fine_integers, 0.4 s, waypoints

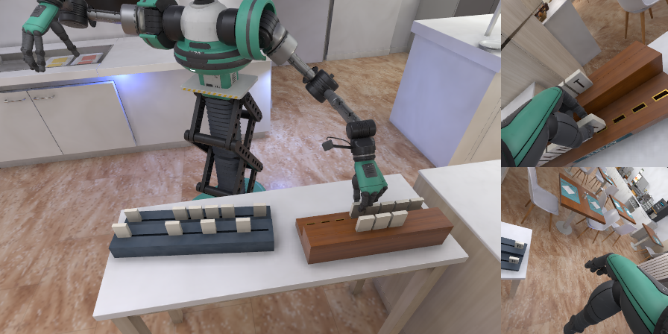R 462 -220 466, 0 0 -100, 100 0 0, 96, tips 15 -12 123, 21 106 124, 4 106 125, -13 107 122, -28 104 102. L 344 648 91, 2 1 -100, -84 -54 -3, 1, tips 15 -36 124, 16 -58 125, 7 -45 62, -10 -43 56, -22 -42 51. Base. Camera 985 608 731, -69 -33 -64, -40 92 -4
46183,-22037,46633,-22201,-22214,37,9600,1494,-1203,12306,2111,10564,12424,395,10632,12533,-1255,10667,12163,-2815,10435,10223,34424,64806,9095,-27372,14950,-243,79,1534,-3570,12433,1614,-5770,12517,669,-4530,6244,-994,-4268,5605,-2159,-4151,5101,0,0,0

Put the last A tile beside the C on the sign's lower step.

46173,-22064,46633,-22201,-22212,37,9600,1492,-1200,12307,2113,10562,12425,393,10631,12533,-1256,10666,12164,-2816,10434,10224,34432,64826,8281,-27369,14942,-250,0,1695,-4670,12110,1775,-4744,12145,665,-4528,6230,-1006,-4291,5575,-2072,-4074,5170,8,3,0
